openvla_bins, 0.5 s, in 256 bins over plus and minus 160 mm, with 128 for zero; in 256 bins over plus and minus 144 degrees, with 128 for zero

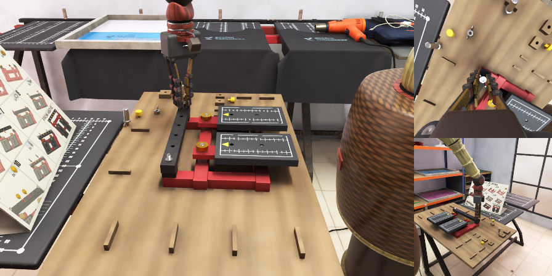R -65 -105 914, 0 87 50, 87 -25 43, 16. Camera 461, -1 -87 -50

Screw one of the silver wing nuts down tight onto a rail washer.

128 128 128 128 178 156 19
